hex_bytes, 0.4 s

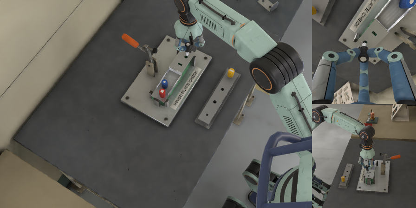R 62 1161 761, 1 100 0, -93 1 37, 16, tips 0 -17 145, 13 8 144, -14 8 145. Base. Camera 1314, -4 91 42, 100 4 0

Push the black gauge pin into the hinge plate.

7E281F856800800800FE5800800800800800800800800800800800800
